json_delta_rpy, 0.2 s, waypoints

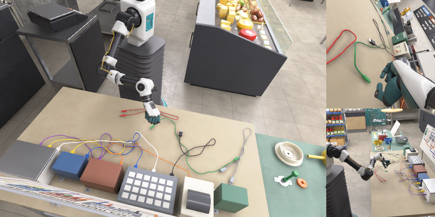R 443 -529 59, -4 -37 -93, 99 -13 1, 6, tips 18 32 106, 18 62 108, 6 44 74, -10 40 66, -21 39 60. Base. Camera 784 -1050 910, -30 59 -75, 85 52 7

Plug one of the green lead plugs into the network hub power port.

{"arm": {"position": {"x": 4.5, "y": 0.4, "z": -2.0}, "rotation": {"roll": -0.2, "pitch": 0.5, "yaw": 0.5}, "thumb": {"thumb_x": -0.3, "thumb_y": -0.1, "thumb_z": 0.7}, "index": {"index_x": -0.1, "index_y": 0.2, "index_z": 0.1}, "middle": {"middle_x": -0.3, "middle_y": 0.0, "middle_z": 0.5}, "ring": {"ring_x": 0.0, "ring_y": -0.8, "ring_z": -0.1}, "little": {"little_x": 0.4, "little_y": -0.6, "little_z": 0.2}}, "base": {"forward": 1.2, "left": 0.1, "turn_left": 0.0}}
